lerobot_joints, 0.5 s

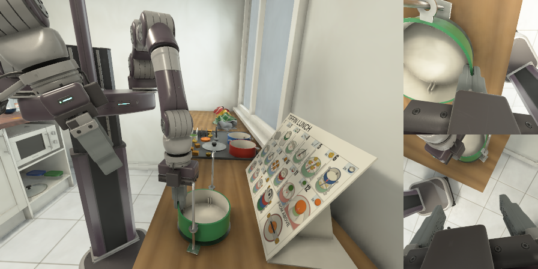R joints -5 32 25 76 29 47 -100, 526 -65 1120, 3 36 -93, 100 -9 0, 94. L joints -12 56 28 69 -1 27 -38, 501 98 921, 0 1 -100, -78 -63 -1, 4. Torso joints 875. Base. Camera 866 -113 1250, -75 59 -30, 61 79 1
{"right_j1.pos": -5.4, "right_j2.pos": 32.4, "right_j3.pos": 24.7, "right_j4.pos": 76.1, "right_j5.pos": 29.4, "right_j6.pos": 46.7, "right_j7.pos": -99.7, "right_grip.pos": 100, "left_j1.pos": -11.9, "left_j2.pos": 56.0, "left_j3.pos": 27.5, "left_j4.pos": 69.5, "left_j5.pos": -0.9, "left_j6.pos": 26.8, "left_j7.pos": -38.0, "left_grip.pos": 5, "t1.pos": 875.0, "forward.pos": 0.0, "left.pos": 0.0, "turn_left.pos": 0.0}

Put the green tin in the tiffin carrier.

{"right_j1.pos": -5.4, "right_j2.pos": 32.4, "right_j3.pos": 24.6, "right_j4.pos": 76.0, "right_j5.pos": 29.4, "right_j6.pos": 46.7, "right_j7.pos": -99.7, "right_grip.pos": 100, "left_j1.pos": -11.9, "left_j2.pos": 56.8, "left_j3.pos": 27.6, "left_j4.pos": 68.9, "left_j5.pos": -1.0, "left_j6.pos": 26.2, "left_j7.pos": -37.9, "left_grip.pos": 0, "t1.pos": 875.1, "forward.pos": 0.0, "left.pos": 0.0, "turn_left.pos": 0.0}
